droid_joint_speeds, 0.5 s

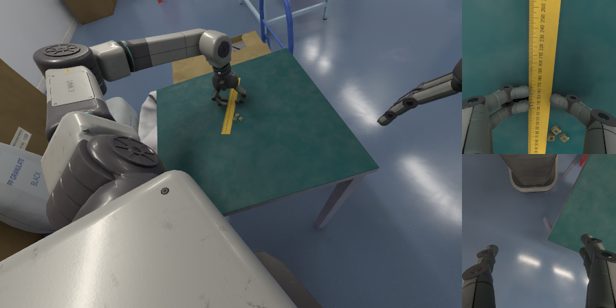R joints 117 19 -78 111 108 -100 5, 479 36 275, 0 0 -100, 0 100 0, 126, tips 0 -75 146, 12 74 147, -12 74 147. L joints 42 92 -47 87 -87 71 -53, 476 597 1, 0 0 -100, 66 -75 0, 27, tips 0 24 130, 12 -21 130, -12 -20 131. Torso joints 155. Camera 177 65 552, 22 52 -82, 76 -62 -19

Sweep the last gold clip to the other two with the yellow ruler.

[0.00, 0.00, 0.00, 0.00, 0.00, 0.00, 0.00, 0.00, 0.000, 0.000, 0.000, 0.000, 0.000, 0.000, 0.000, 0.000, 0.000, 0.01, 0.03, 0.01, 0.02, 0.02, 0.02, -0.01, 0.90, 0.000, 0.000, 0.000, 0.000, 0.000, 0.000, 0.000, 0.000, 0.000, 0.000]
